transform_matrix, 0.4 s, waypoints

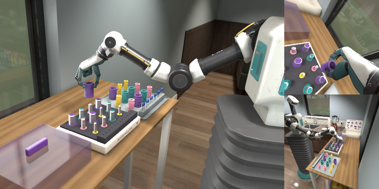R 668 -228 169, 0 0 -100, 97 24 0, 34, tips 15 21 124, 23 69 125, 6 71 125, -10 43 56, -22 42 50. Base. Camera 352 794 601, 7 -91 -40, -99 -11 7
matrix: -0.235 0.972 0.001 0.668 0.972 0.235 -0.004 -0.228 -0.004 0.000 -1.000 0.169; gripper: 0.034; thumb: 0.015 0.021 0.124; index: 0.023 0.069 0.125; middle: 0.006 0.071 0.125; ring: -0.010 0.043 0.056; little: -0.022 0.042 0.050
base: 0.000 0.000 0.000

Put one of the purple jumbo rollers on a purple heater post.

matrix: -0.376 0.927 0.002 0.693 0.927 0.376 0.002 -0.103 0.001 0.003 -1.000 0.178; gripper: 0.020; thumb: 0.016 0.033 0.122; index: 0.023 0.065 0.124; middle: 0.006 0.065 0.123; ring: -0.011 0.043 0.056; little: -0.021 0.041 0.051
